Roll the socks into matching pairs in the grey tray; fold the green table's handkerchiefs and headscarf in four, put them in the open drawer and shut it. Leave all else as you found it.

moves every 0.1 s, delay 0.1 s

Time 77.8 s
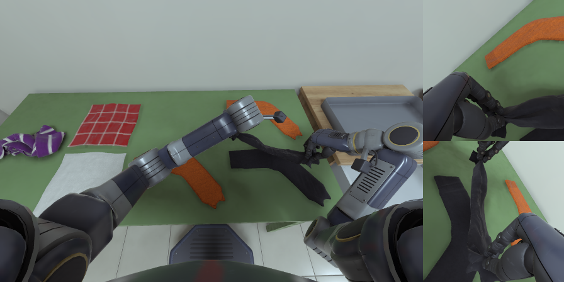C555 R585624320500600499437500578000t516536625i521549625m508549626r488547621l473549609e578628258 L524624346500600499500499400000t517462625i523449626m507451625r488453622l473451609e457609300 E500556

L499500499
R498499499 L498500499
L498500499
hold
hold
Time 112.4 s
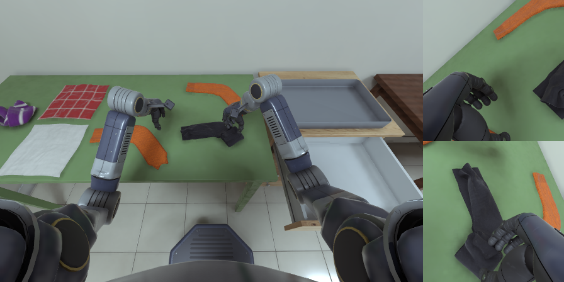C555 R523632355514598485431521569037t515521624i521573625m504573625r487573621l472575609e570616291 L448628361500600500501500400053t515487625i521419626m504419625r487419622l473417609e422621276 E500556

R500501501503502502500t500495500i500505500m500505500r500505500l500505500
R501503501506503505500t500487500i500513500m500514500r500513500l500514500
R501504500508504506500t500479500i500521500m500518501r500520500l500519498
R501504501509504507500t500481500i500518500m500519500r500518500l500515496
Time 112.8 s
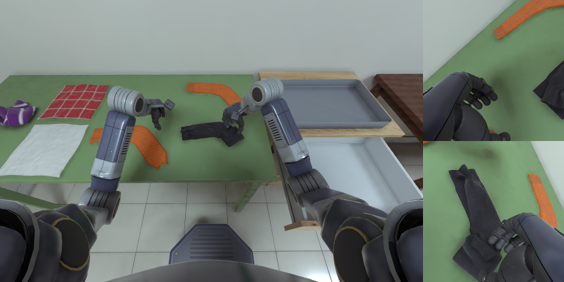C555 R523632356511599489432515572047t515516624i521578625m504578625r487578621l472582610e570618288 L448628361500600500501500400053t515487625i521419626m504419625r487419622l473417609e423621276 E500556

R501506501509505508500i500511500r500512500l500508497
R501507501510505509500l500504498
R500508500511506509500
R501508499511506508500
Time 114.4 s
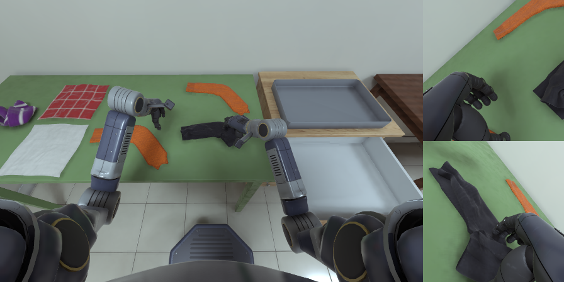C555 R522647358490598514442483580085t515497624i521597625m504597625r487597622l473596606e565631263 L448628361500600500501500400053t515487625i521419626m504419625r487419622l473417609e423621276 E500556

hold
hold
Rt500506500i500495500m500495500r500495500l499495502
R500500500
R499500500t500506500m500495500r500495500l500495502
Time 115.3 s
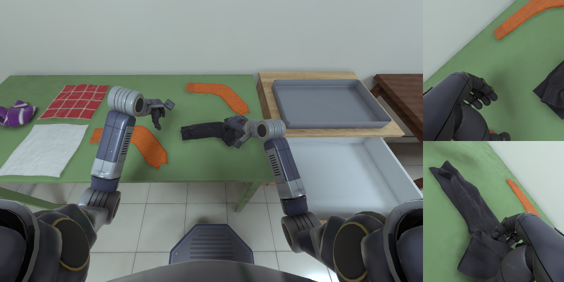C555 R522648358490598514442483580066t515507624i521588625m504588625r487588622l473586610e565630263 L448628361500600500501500400053t515487625i521419626m504419625r487419622l473417609e423621276 E500556

R500500501t500505500i500495500m500495500r500495500l500497499
R499500501t500505500i500495500m500495500r500495500l500496500
Rt500504500i500495500m500495500r500495500l500495500
R499500500t500504500i500495500m500495500r500495500l500494500
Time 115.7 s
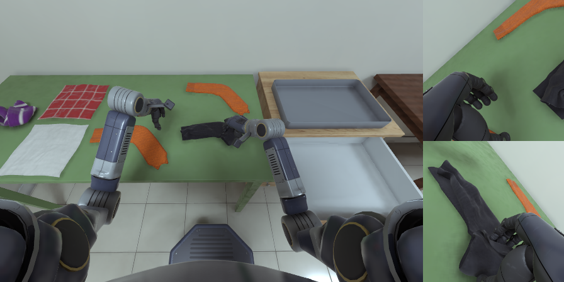C555 R521648359490598514442483580055t515512624i521582625m504582625r487582622l473581609e565630263 L448628361500600500501500400053t515487625i521419626m504419625r487419622l473417609e423621276 E500556

Rt500504500i500495500m500495500r500495500
R500500500t500504500i500495500m500495500r500495500l500495500
R500500500t500504500i500495500m500495500r500495500l500495500
R499500500t500504500i500495500m500495500r500495500l500495500
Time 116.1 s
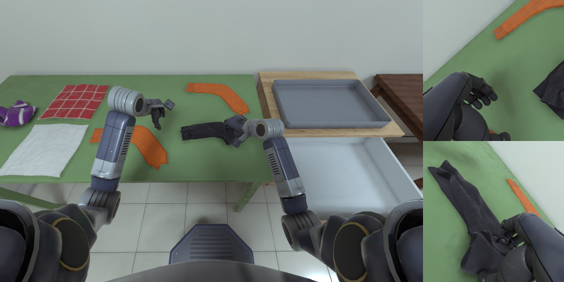C555 R521648359490598514442483580044t515517624i521576625m504576625r487576622l473575609e565630264 L448628361500600500501500400053t515487625i521419626m504419625r487419622l473417609e423621276 E500556

R499500500t500504500i500495500m500495500r500495500l500495500
R500500501t500504500i500495500m500495500r500495500l500495500
R500500501t500504500i500495500m500495500r500495500l500495500
R499500500t500504500i500494500m500495500r500495500l500495500
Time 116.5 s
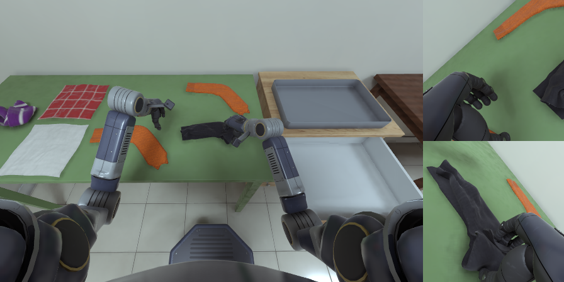C555 R521649360490599514442483580034t515521624i521570626m504570625r487570622l472568609e565630264 L448628361500600500501500400053t515487625i521419626m504419625r487419622l473417609e423621276 E500556

Rt500505500i500494500m499495500r500495500l500495500
R499500500t500505500i500494500m499495500r500495500l500495500
Rt500505500i500494500m500495500r500495500l500495500
R499500500t500505500i500494500m500495500r500495500l500495500
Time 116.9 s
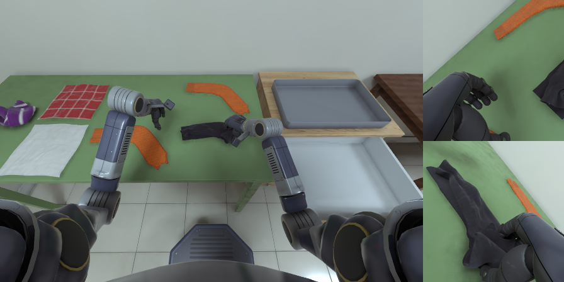C555 R520649360490598514442483580023t515525624i521563626m504564625r487564622l472562609e565630265 L448628361500600500501500400053t515487625i521419626m504419625r487419622l473417609e423621276 E500556

R499500500t500506500i500494500m500495500r500494500l500495500
R500500500t500506500i500493500m500495500r500494500l500495500
R500500500t500507500i500493500m500494500r500494500l500495500
R500501501t500508500i500491499m500494500r500494500l500495500
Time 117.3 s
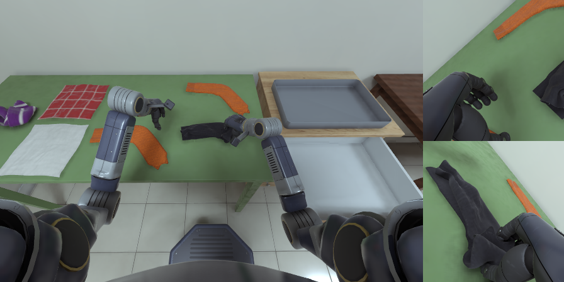C555 R520649361490598514442483580015t515529625i521558627m504559626r487557622l472556609e565630265 L448628361500600500501500400053t515487625i521419626m504419625r487419622l473417609e423621276 E500556

Rt500504499i500490498m500494499r500494499l501495500
R500501500i500492498m500493499r500493499l501495500
Ri499495498m500493499r500494499
Rm500493499
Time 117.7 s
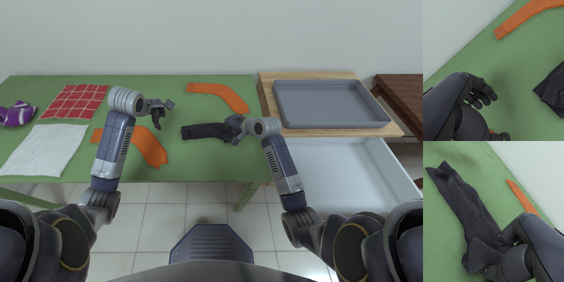C555 R520649361490598515442482580012t515527626i522553626m503553626r487550622l472550609e565630266 L448628361500600500501500400053t515487625i521419626m504419625r487419622l473417609e423621276 E500556

Rt500514497i499493498m501497498
Rt502528492i499488495m501494496
Rt504539485i498482492m501491495
Rt504541482i498478490m501489494
Ri497478490
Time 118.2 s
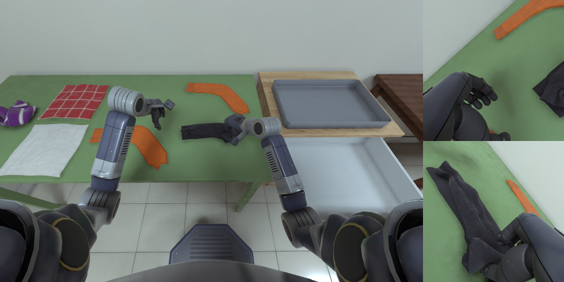C555 R520649361490598515442482580008t515528625i522552626m503552626r487549622l473548609e565630266 L448628361500600500501500400053t515487625i521419626m504419625r487419622l473417609e423621276 E500556

Rt504540482
hold
Rt504541482i497478489
Rm501488494
hold
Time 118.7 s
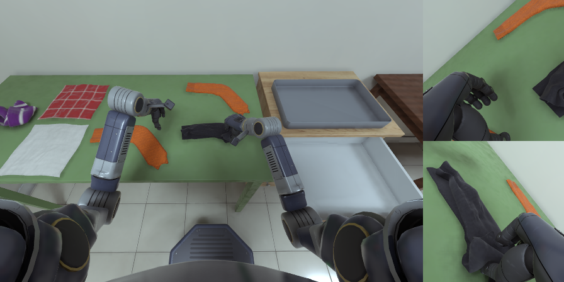C555 R520649361490598515442482580008t515529625i522551626m503552626r487549622l473548609e565630266 L448628361500600500501500400053t515487625i521419626m504419625r487419622l473417609e423621276 E500556

hold
hold
R500499500497498498500
R499496501494496496500
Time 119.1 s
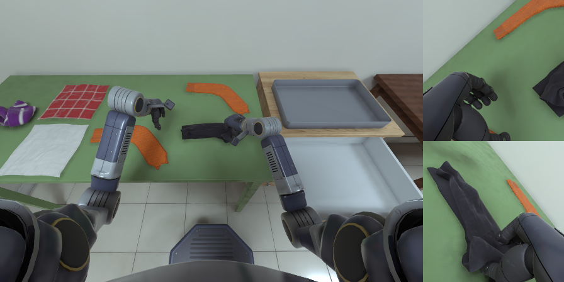C555 R520649361491599514442483580007t515529625i522552626m501552626r487549622l473548609e565630266 L448628361500600500501500400053t515487625i521419626m504419625r487419622l473417609e423621277 E500556

R499494502493494494500
R498493502492493493500
R498493503492493493500
R497493503491492492500
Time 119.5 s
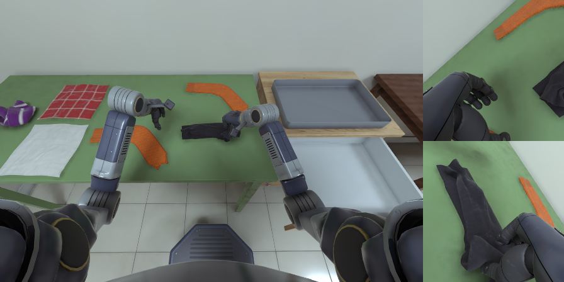C555 R519646362499600502434498575007t516529625i522552626m501551626r487549622l473548609e568625276 L448628361500600500501500400053t515487625i521419626m504419625r487419622l473417609e423621276 E500556

R497493503490492491500
R496495503490491491500
R495496503492490490500
R495497503493489489500
